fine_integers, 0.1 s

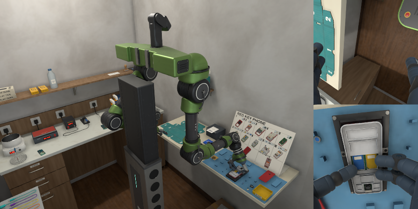R 417 -286 924, 0 2 -100, -3 100 2, 24, tips 0 -21 127, 12 21 129, -12 21 129. L 159 232 1010, 45 6 -89, -88 -13 -45, 126, tips 0 75 145, 12 -74 147, -12 -74 147. Base. Camera -588 -930 1931, 49 77 -41, 83 -56 -6
41663,-28568,92438,-537,31403,246,2437,0,-2076,12733,1152,2073,12886,-1151,2068,12893,15934,23231,100985,-20803,18050,-4321,12610,0,7517,14544,1151,-7409,14653,-1152,-7409,14653,0,0,0

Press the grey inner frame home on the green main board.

41334,-28564,93950,-536,31421,592,3529,0,-2752,12991,1152,2529,13066,-1152,2530,13079,16019,23175,101030,-20797,18048,-4310,12610,0,7520,14542,1151,-7410,14652,-1151,-7410,14652,2,-4,-2
